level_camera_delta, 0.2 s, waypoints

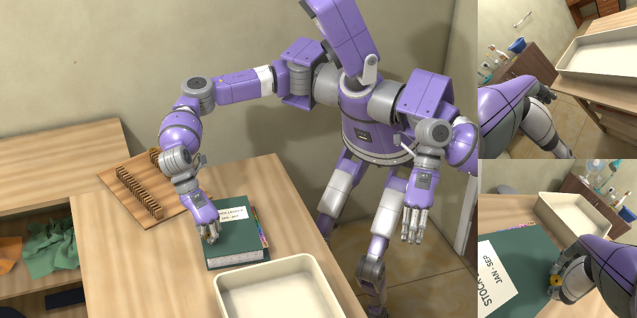R -128 1311 1333, 0 100 1, 61 1 -79, 16, tips 15 30 124, 24 61 126, 6 62 126, -10 41 59. L 372 1173 1218, 0 100 0, 33 0 94, 96, tips 15 12 123, 21 -106 124, 4 -106 125, -13 -107 122. Base. Camera 1378, -2 62 78, 100 4 0

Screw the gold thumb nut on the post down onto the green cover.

R499501500500546500485t502518495i498490497m500490496r500501498 L500501500 B500500500
